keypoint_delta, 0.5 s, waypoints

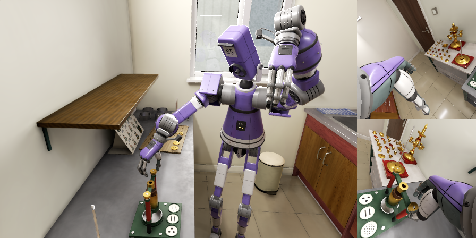R -117 566 775, 0 100 0, -80 0 -60, 44, tips 15 16 125, 24 74 125, 6 75 126, -10 40 66. L 269 163 587, 0 100 0, 39 0 92, 96, tips 15 12 123, 21 -106 124, 4 -106 125, -13 -107 122. Base. Camera 783, 0 38 93, 100 0 0

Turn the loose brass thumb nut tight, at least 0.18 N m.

R486502474496500498505500504t500506499i500500501m500500500r500500500 L500501499500500500500500501 B501500500
